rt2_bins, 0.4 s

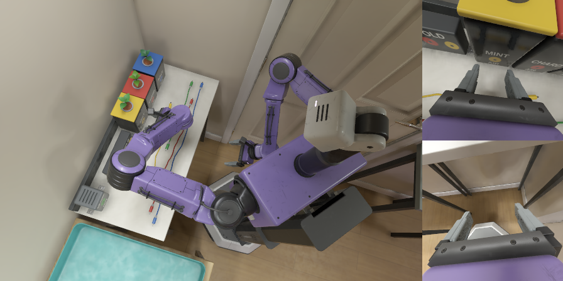R 263 27 818, 47 48 -74, 72 -70 0, 94. L 537 274 912, 50 44 -74, 66 -75 0, 58. Base. Camera 70 362 1967, 24 -24 -94, -52 -85 8

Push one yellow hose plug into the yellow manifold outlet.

0 128 128 128 128 128 128 0 126 126 133 128 128 128 98 128 128 128
